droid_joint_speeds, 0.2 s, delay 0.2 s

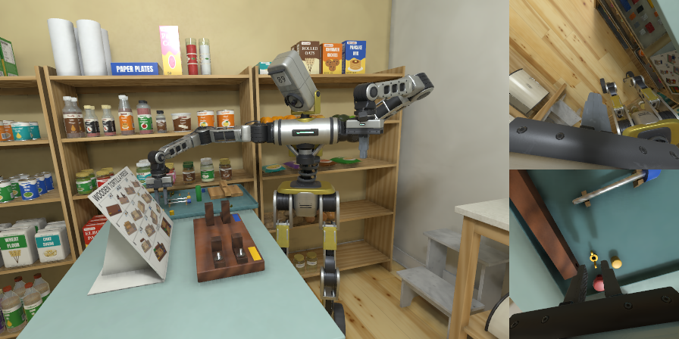R joints 92 97 -107 73 -86 75 137, 283 -651 65, 0 0 -100, -33 94 0, 24. L joints 141 45 -125 112 -57 84 26, 380 200 288, 0 0 -100, -48 -88 0, 0. Torso joints 459. Base. Camera 1345 5 439, -96 -19 -20, -19 98 -4

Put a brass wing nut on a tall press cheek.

[-0.01, -0.01, 0.00, 0.01, 0.00, 0.00, 0.01, 0.79, 0.00, 0.00, 0.00, 0.00, 0.00, 0.00, 0.00, 1.00, 0.000, 0.000, 0.000, 0.00]
